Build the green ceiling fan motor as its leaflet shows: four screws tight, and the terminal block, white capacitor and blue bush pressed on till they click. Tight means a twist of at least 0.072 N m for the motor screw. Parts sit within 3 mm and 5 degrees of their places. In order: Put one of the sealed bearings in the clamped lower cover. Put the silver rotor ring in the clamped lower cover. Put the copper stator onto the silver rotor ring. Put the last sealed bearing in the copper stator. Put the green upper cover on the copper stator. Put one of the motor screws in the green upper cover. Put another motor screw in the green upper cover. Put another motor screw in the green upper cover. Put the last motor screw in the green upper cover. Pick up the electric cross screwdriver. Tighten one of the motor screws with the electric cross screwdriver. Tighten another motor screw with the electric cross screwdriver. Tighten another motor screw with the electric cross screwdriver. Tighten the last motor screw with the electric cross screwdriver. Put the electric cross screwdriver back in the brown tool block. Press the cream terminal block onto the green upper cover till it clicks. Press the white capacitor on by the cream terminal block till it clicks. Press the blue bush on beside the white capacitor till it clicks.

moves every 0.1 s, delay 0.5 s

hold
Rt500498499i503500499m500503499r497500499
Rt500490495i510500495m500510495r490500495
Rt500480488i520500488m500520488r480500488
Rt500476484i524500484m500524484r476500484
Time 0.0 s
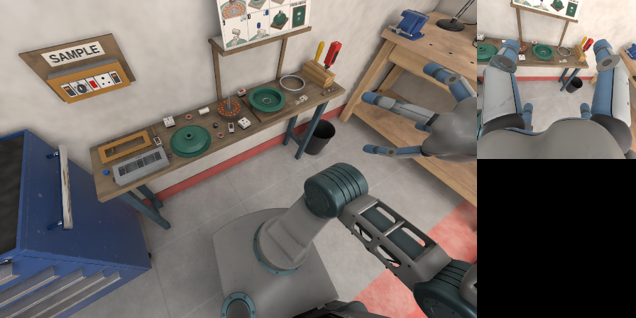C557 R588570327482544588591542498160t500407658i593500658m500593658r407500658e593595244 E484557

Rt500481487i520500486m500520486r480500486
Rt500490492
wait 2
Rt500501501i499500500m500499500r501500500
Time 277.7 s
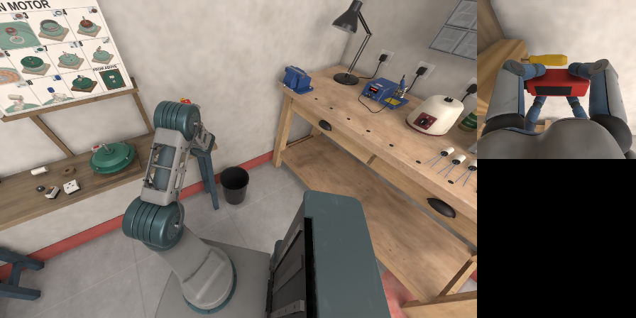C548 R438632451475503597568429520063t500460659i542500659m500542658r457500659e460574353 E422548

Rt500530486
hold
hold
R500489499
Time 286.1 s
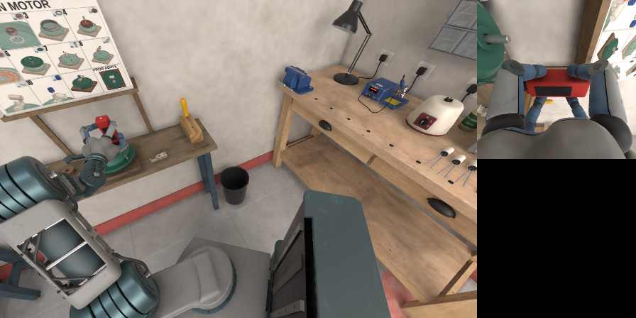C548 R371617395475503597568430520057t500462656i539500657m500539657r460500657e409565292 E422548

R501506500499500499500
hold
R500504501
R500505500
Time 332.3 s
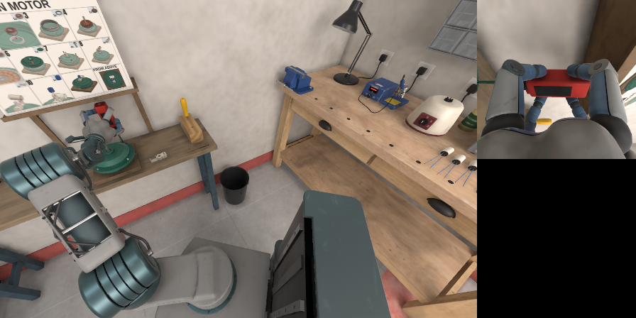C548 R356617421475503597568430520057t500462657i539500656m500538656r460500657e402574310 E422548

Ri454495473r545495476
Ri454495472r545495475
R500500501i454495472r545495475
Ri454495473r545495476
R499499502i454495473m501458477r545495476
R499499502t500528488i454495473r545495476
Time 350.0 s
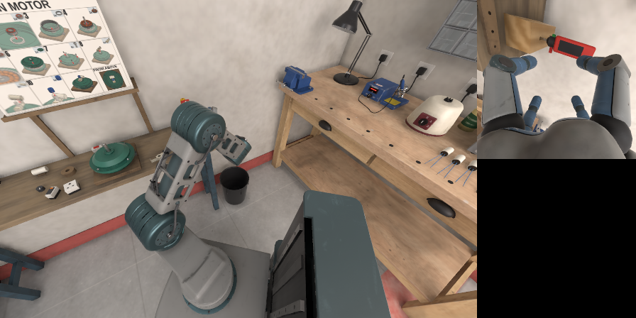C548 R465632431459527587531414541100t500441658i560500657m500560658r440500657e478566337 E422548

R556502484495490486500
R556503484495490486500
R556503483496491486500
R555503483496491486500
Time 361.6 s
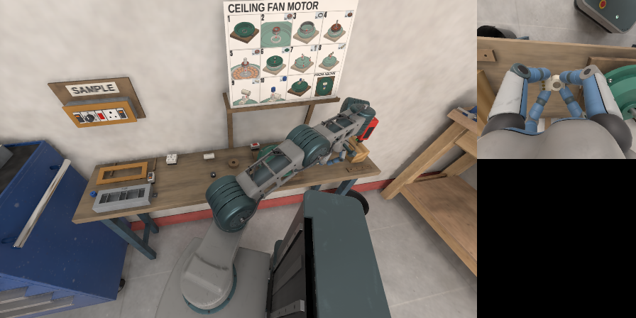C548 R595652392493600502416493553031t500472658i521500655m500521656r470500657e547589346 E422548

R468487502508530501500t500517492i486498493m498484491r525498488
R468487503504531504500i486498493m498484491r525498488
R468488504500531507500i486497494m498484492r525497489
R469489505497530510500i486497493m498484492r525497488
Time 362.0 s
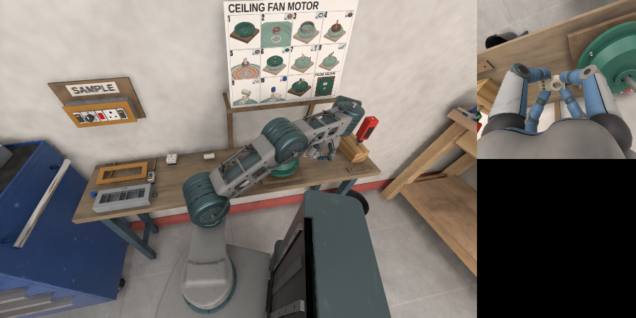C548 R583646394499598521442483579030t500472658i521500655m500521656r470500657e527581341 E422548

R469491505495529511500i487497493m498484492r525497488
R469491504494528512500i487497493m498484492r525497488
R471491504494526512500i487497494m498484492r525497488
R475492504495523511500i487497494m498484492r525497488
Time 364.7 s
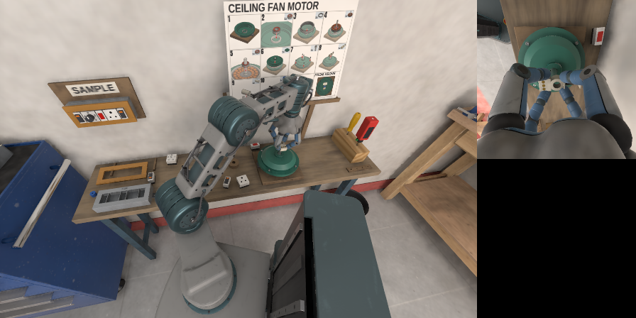C548 R547635399498600509557494582031t500472657i521500656m500522656r470500657e497567343 E422548

Ri493496497m498491496r521496491
R500500500i494496497m498491496r521496491
Ri494496498m497491496r521496491
Ri494496498m497491496r521496491
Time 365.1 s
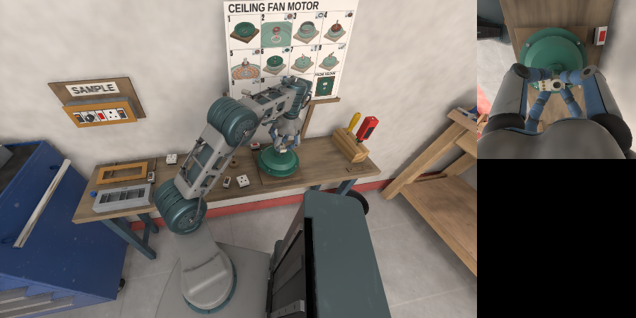C548 R547637398498600508559494581031t500472657i521500656m500522656r470500657e497567343 E422548

R499501500i494496498m497491496r521496491
R499505500i494496497m497491496r521496490
R500510500i494496497m497491496r521496490
R500513500i494496497m497491496r521496490
R500514500i494496497m497491496r521496490
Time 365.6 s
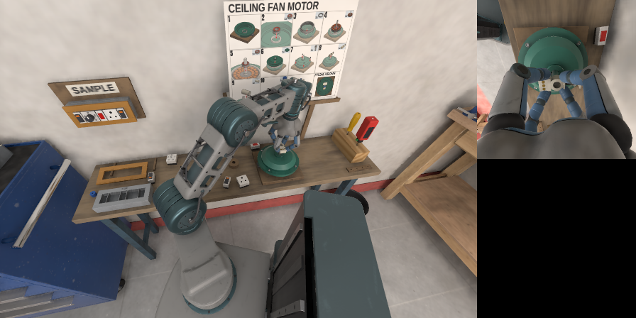C548 R547638398498600508558494581031t500472657i521500656m500522656r470500657e497568343 E422548

R499512500i494496498m497491496r521496491
R499508500i494496498m497491496r521496491e498507500
R500504500i494496498m497492496r521496491e499505500
Rt500515494i493496497m497490496r522496490
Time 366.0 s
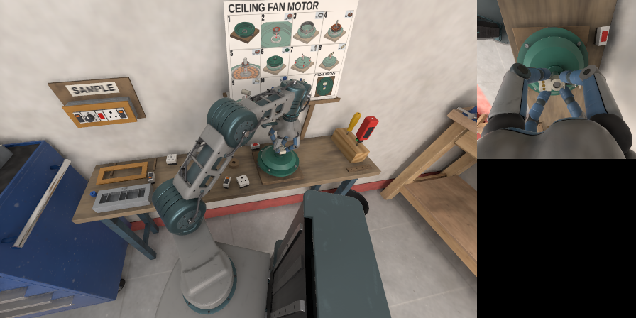C548 R547640398498600508558494581031t500472657i521500656m500522656r470500657e496568344 E422548

Rt500516493i490496496m497488495r524496489
Ri490496496m497488495r524496489
R499500500i491496496m497488495r524495489
Rt500514494i495496497m497492496r521495490
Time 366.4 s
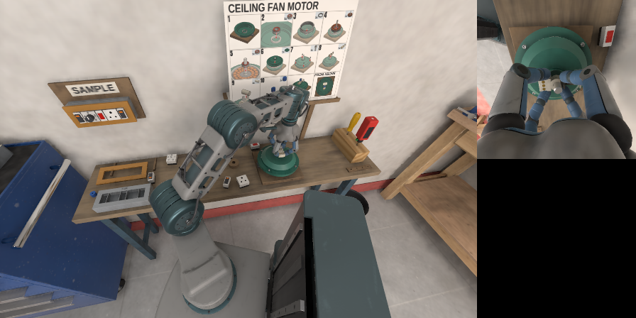C548 R547645398498600508558494581031t500472657i521500656m500522656r470500657e496571344 E422548

Ri496496498m497493497r520496492
R499502500i495496498m497493497r520496492
R500504500i495496498m497493497r520496492
R500505500i494496497m497491496r521496490
R499505500t500515494i493496497m497490495r522496490
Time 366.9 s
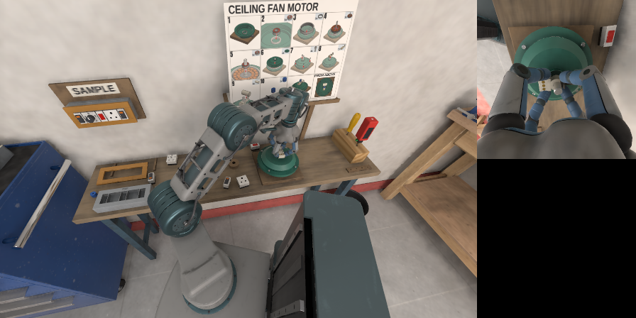C548 R547646398498600508559494581030t500472657i521500656m500521656r470500657e496572344 E422548

R499505499i493496497m497490495r522496490
R499506500t500516493i491496496m497488494r524496489
Rt500518492i488496495m497486493r526495487
Ri489496495m497486493r526495487
Ri489496495m497486493r526495487
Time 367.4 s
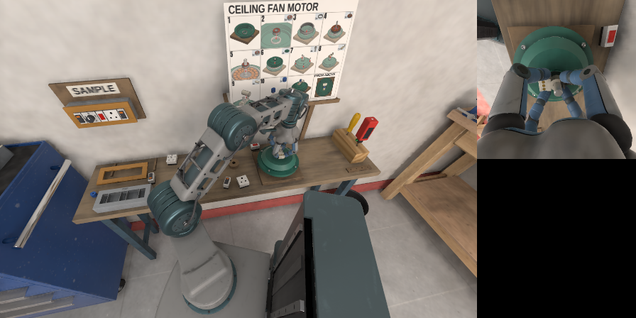C548 R547647398498600508559494581031t500472657i521500656m500522656r470500657e496572344 E422548

R499505500500500500500i489496495m497486493r526495487
Ri489496495m497486493r526495487
Ri489496495m497486493r526495487
Ri489496495m497486493r526495487
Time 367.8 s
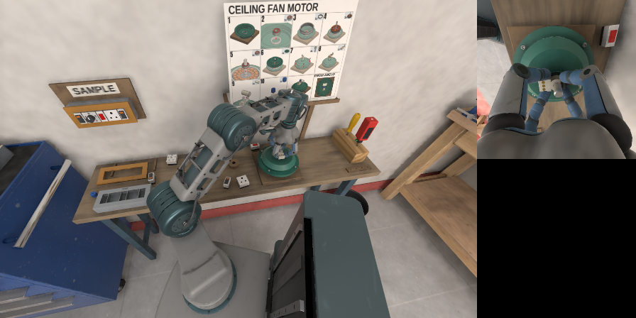C548 R547648398499600508559494581030t500472657i521500656m500521656r471500657e496572345 E422548

Ri490496495m497486493r526495487
R500503500i490496495m497486493r526495487
R500502500i490496495m497486493r526495487
R500501500i490496495m497486493r526495487
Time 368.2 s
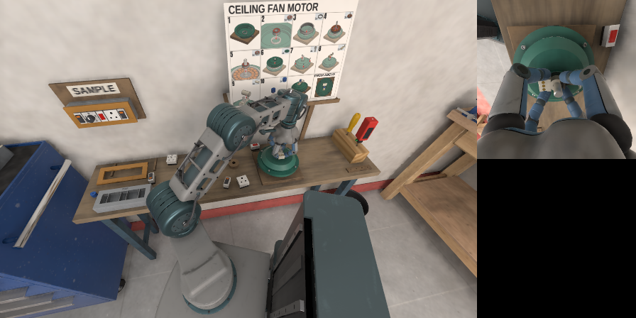C548 R547648398499600508558494581030t500472657i521500656m500521656r471500657e496572345 E422548

R500500500i490496495m497487493r526495487
R500499500i490495495m496487493r526495487
R499498500i490495496m496487494r526495488
Rt500513495i496496499m497493498r519496492
Rt499514494i495496498m496492497r521496491
Rt499516493i492496496m496489495r523496490
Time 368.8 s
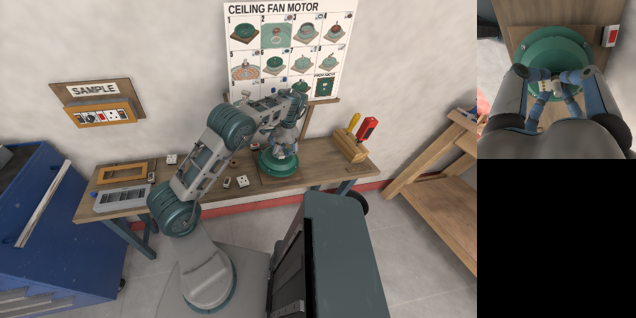C548 R547647398499600508559494581030t500472657i521500655m500521656r471500657e496572344 E422548

Rt499517492i489496495m496486493r525496488
Rt500514495i491497496m497489495r520497492
Rt500505499i497499499m499496499r507499498
Rt500499500i502500500m500501500r499500500
R500499500t500497500i504500500m500504500r497500500
Rt500495499i506500500m500505500r495500499
Rt500492499i513500501m500514500r492500499
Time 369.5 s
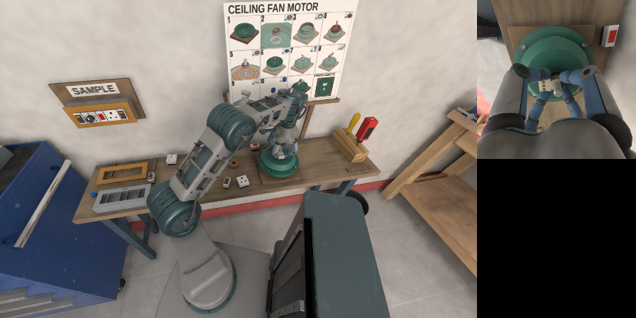C548 R547647398499600508558494581031t500472657i521500656m500522657r470500657e496572344 E422548

Rt500492499m500512500r491500499
Rt500497500r496500500
Rr502500501
Rt500502501
Ri501500501m500500501
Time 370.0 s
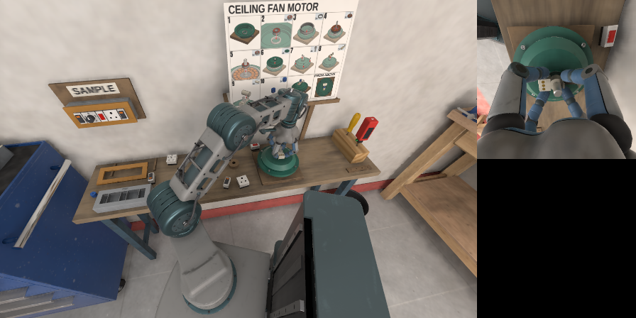C548 R547647398499600508558494581039t500468657i526500656m500526657r466500657e496572344 E422548

Ri501500500
hold
hold
R500488499502500500500t500489500i511500500m500511500r489500500
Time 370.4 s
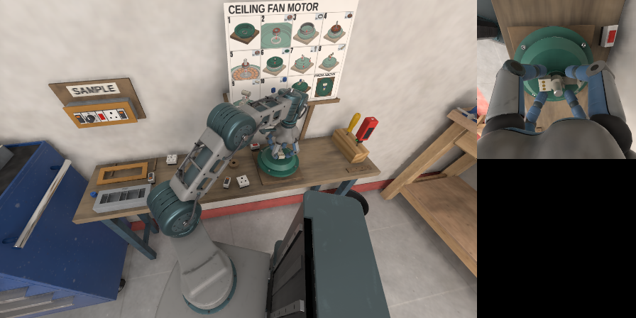C548 R547647398499600508559494581055t500463657i535500657m500537657r461500657e496572344 E422548

R499477498504499501500
R494472495506496500500
R487475493507492499500
R473484489507485496500
R462494484506478494500i501500500
R454500480506473492500
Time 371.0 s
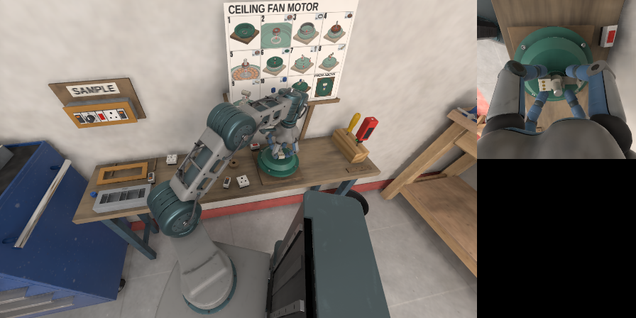C548 R547645398499600509558493581057t500462658i538500657m500538658r462500658e496571343 E422548

R451500480507472491500
R449501483506471491500
R446502489505471491500
R446504498504472492500
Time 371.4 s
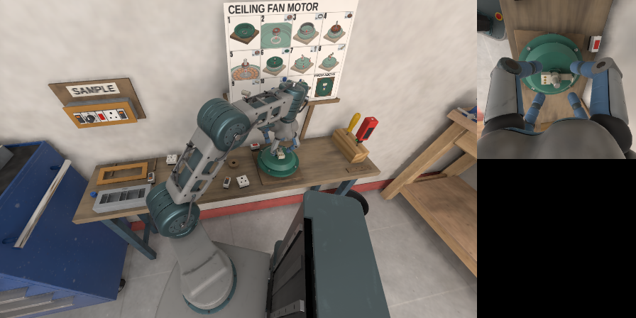C548 R541636396499598518548484586075t500453658i547500657m500547658r453500658e489564336 E422548

R446505505504473493500
R447506513503475494500
R449506519502477494500
R451507523501478494500
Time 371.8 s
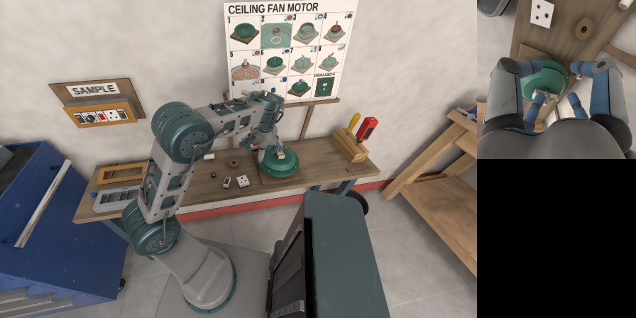C548 R521636389502596528508472596076t500453658i547500657m500548658r452500658e471558321 E422548

R451507526501479495500
R452507528501480495500e489509511
R453508527501480495500e489511512
R459514523501481495500
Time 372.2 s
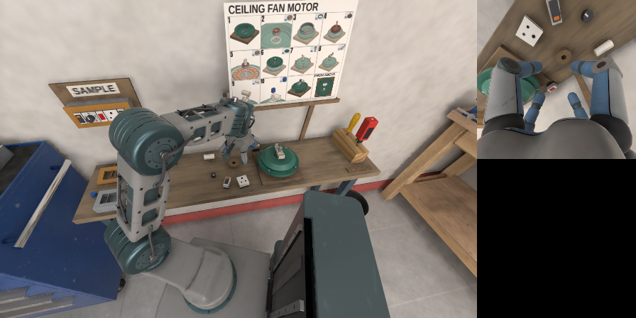C548 R499638390500594535468467589076t500453658i547500657m500548658r452500658e459555312 E422548

R468520519501482496500
R481526512501485497500
R491526505501489498500
R497520501501493498500
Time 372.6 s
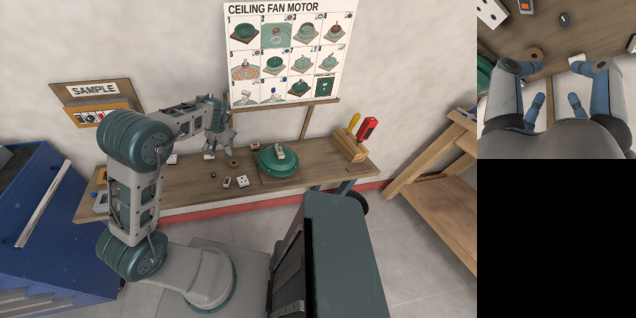C548 R478640400497593536440470574076t500453658i547500657m500548658r452500658e454557315 E422548

R500513500500496499500
R501506500
hold
R500500499
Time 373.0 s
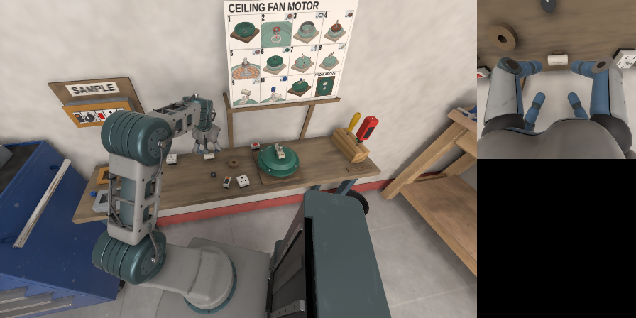C548 R465648408494593535421474556076t500453658i547500657m500548658r452500658e451561321 E422548

hold
R500500500
hold
hold
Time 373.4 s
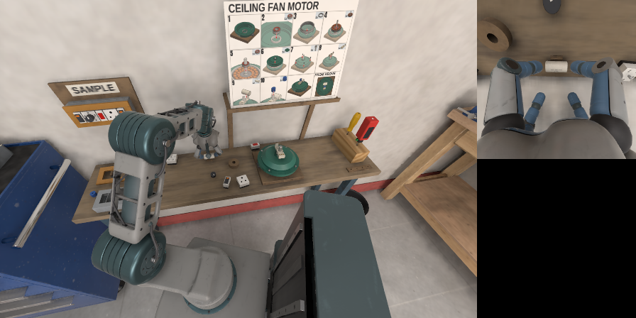C548 R464654409493594535417475550076t500453658i547500657m500548658r452500658e452563323 E422548

R499507502497501499500t500505500i495500500m500494500r506500500
R499514505494501499500
R498521507492502498500t500505500i495500500
R499524507491502498500t500503499i495500499m500495499r505500499
R499522504494502499500t500512497i483500496m500483495r517500495
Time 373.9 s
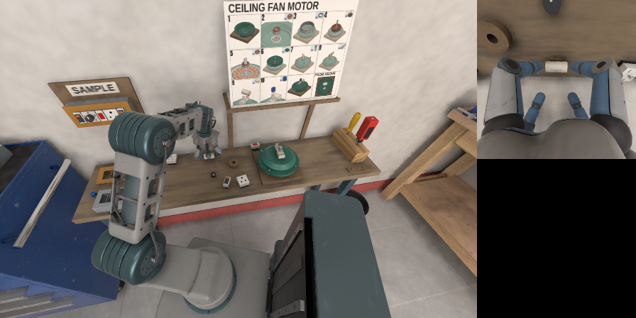C548 R464654409493594535417475550076t500453658i547500657m500548658r452500658e452563323 E422548

R500519502497501499500t500505499i494500499m500493498r507500498
R500513501t500499501i502500501m500503501r498500501
R499509500t500494502
hold
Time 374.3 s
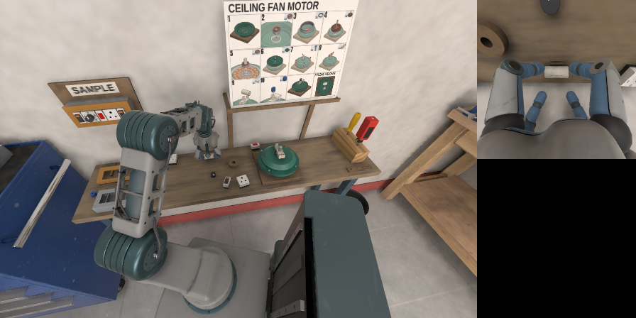C548 R463661410495596526418481553065t500458658i543500657m500542658r458500658e452566329 E422548

hold
R500501500m500501500
Rr499500500
hold
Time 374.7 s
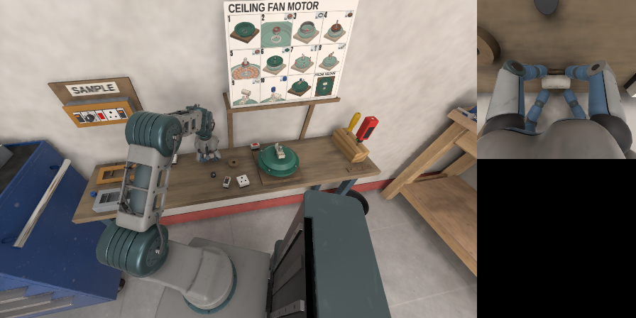C548 R463668411496597522418484555055t500462657i537500657m500536656r464500656e452570335 E422548

Rt500512500i489500500m500488500r512500500
hold
Rt500513500i488500500m500488500r513500500
Rt500503498i496500498m500495498r505500498
Rt500510495i485500493m500485493r516500492
Rt500518490i474500486m500473486r528500485
Rt500520490i471500484m500471484r530500483
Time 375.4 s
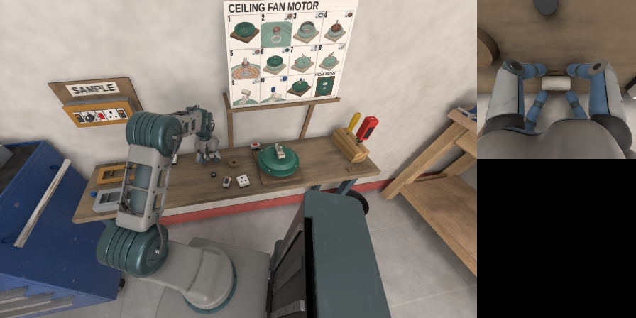C548 R463668411496597522418485555058t500462658i538500657m500539658r462500658e452570335 E422548

R500498500r528500485
R500488500i473500486m500473486
R501476500
R501465500
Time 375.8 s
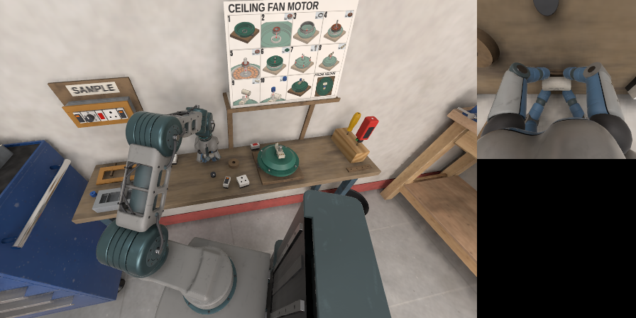C548 R463669411496597522418485555040t500471657i530500657m500529657r471500657e452570335 E422548

R503459498
R510454493
R519454485501500500500
R530464477502501499500
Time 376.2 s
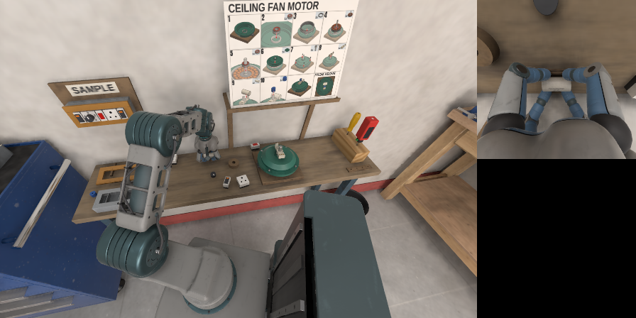C548 R463667411496597522418484555036t500472656i528500656m500528656r472500656e452569335 E422548

R538476471503501499500
R543486467503500499500
R545490466503500499500
R545492466503501499500
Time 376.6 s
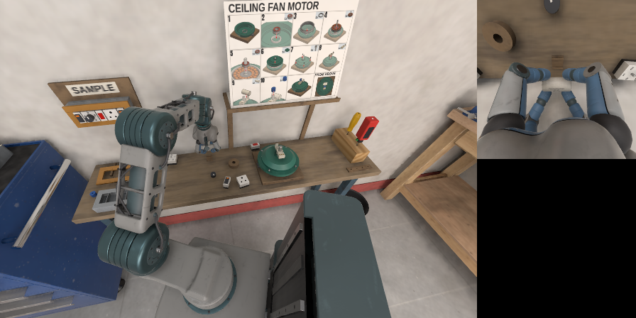C548 R465650410497597523418484555036t500472656i528500656m500528656r472500656e451563329 E422548

R546493467503501499500
R549494472503501499500e514499487
R552494480503500499500
R554495491502500500500
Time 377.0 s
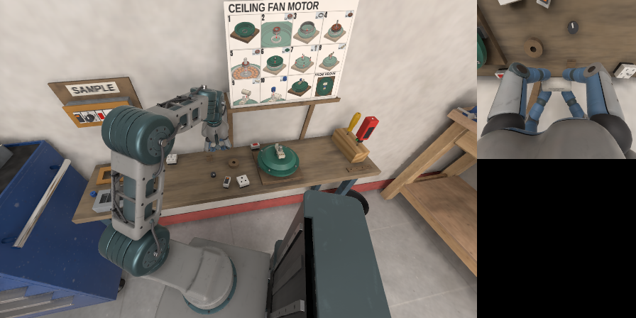C548 R480639399498596527418483555036t500472656i528500656m500528656r472500656e454557318 E422548

R555495504502500501500i473499486r528499485
R553497516i473499486r528499485
R550498525501500502500i473499486r528499485
R547499532501499503500i473499486r528499485
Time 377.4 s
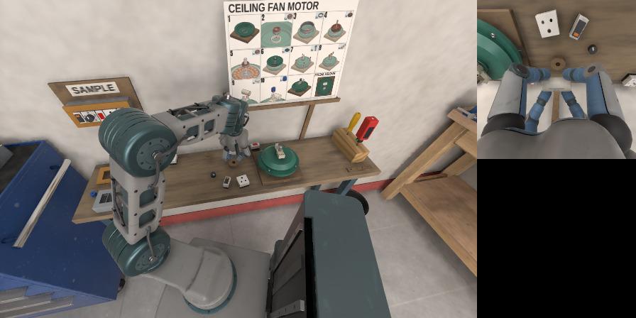C548 R499636386500595532418481555036t500472656i528500656m500528656r472500656e459554310 E422548

R546500535i473498486r528498485
R542502534499499502500i473498486r528498485
R535505530497500502500i473498486r528498485
R522511520494500500500i473498486r528498485
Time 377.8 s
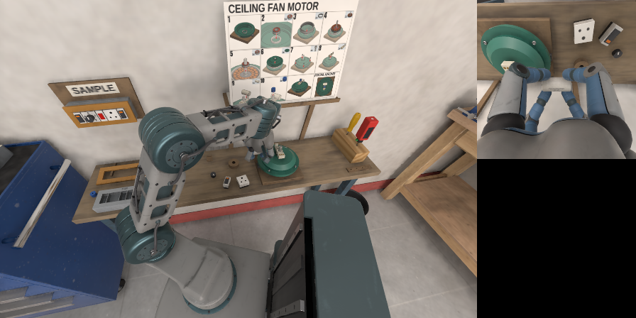C548 R521634386499594534418479554036t500472656i528500656m500528656r472500656e472558317 E422548

R508514509492500499500i473498486r528498485
R498512503494500498500i473498486r528498485
R498508501496500499500i473498486r528498485
R499503500498500499500i473498486r528498485
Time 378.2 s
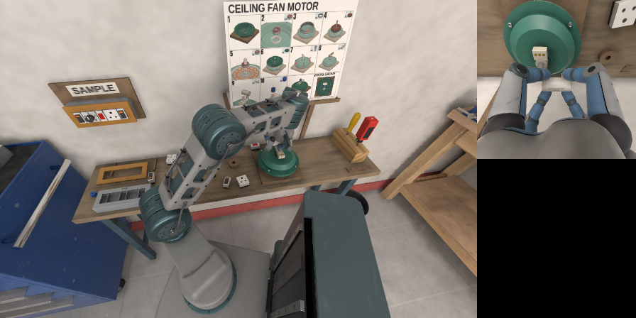C548 R540634400495594533418477553036t500472656i528500656m500528656r472500656e492566333 E422548

Ri473498486r528498485
Ri473498486r528498485
Ri473498486r528498485
Ri473498486r528498485
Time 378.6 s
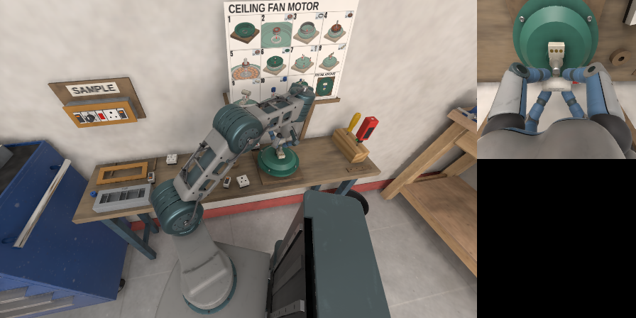C548 R546639405495597524418483555036t500472656i528500656m500528656r472500656e499571341 E422548

Ri473498486r528498485
Ri473498486r528498485
Ri473497486r528497485
Ri473497486r528497485
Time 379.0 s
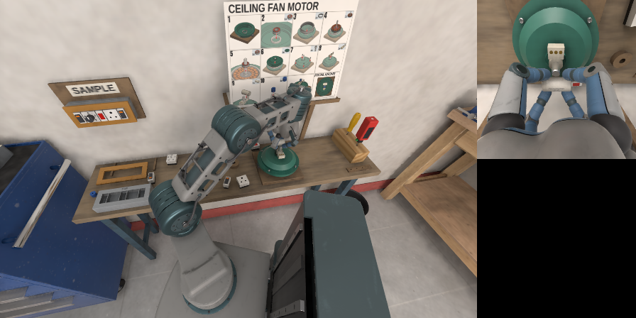C548 R546640405496597522418484555036t500472656i528500656m500528656r472500656e499572342 E422548

Ri473497486r528497485
Ri473497486r528497485
R500501501i473497486r528497485
R501503501500502500500i473497486r528497485
R502504501500503500500i473497485r528497485
R501504500i473497485r528497485
R501505500500501500500i473497485r528497485
R500505500i473497486r528497485
R500505500i473497486r528497485
R500505500i473497485r528497485
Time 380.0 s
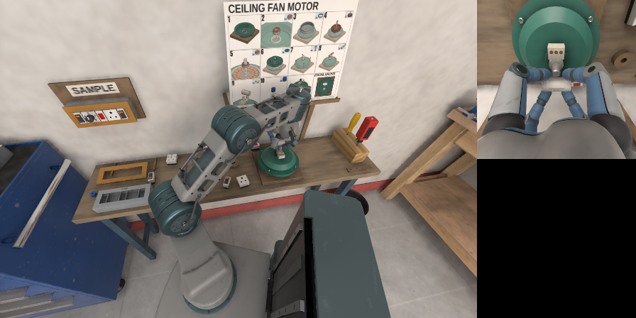C548 R546641405496597522419484557036t500472656i528500656m500528656r472500656e499572342 E422548

R500505500i473497485r528497485
R500505500i473497485r528497485
R500505500i473497486r528497485
R500505500i473497486r528497485
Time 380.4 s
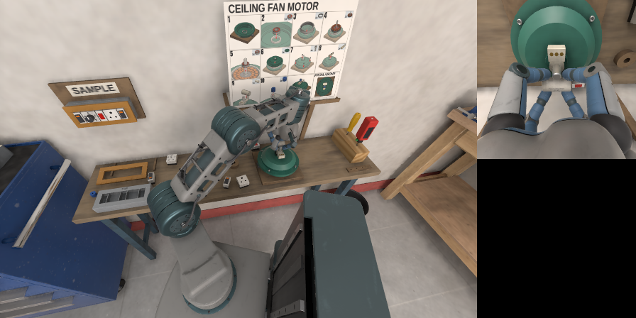C548 R546643406497597522420484558036t500472656i528500656m500528656r472500656e498573342 E422548

R500505500i473497486r528497485
R500505500i473497486r528497485
Ri473497486r528497485
Rt500518492i473497486r528497485
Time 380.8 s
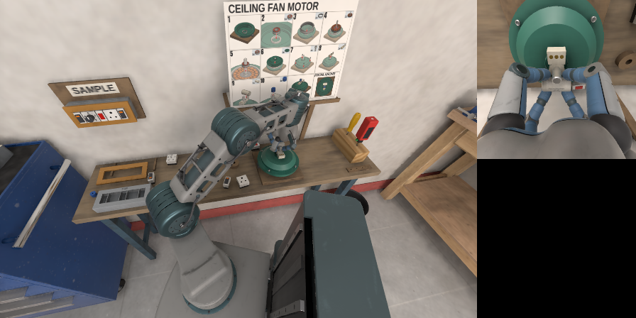C548 R546645406497597522420484558036t500472656i528500656m500528656r472500656e498574342 E422548

Ri473497486m500474487r528497485
Ri473496486r528496485
Ri473496486r528496485
Ri473496486r528496485
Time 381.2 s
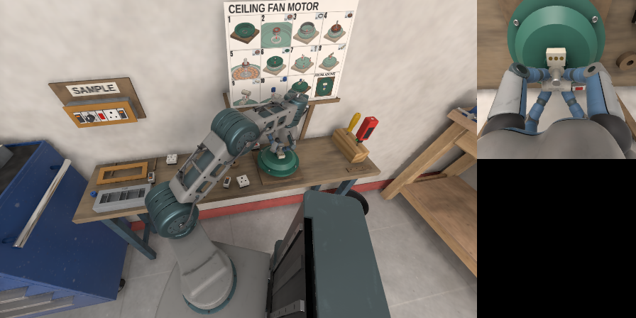C548 R546646406497597522420484558036t500472656i528500656m500528656r472500656e498575343 E422548

Ri473496486r528496485
R500502500i473496486r528496485
R500500500i473496486r528496485
R500499500i473496486r528496485
R500498500i473496486r528496485
R500497500t500519491i473496486r528496485
Ri472496486r528496485
Ri472496485r528496485
Ri472496485r528496485
Ri472496485r528496485
Ri472496485r528496485
R500500500i472496485r528496485
Ri472496485r528496485
Rt500518492i472496485r528496485
Ri472496485m500475487r528496485
Ri472496485r528496485
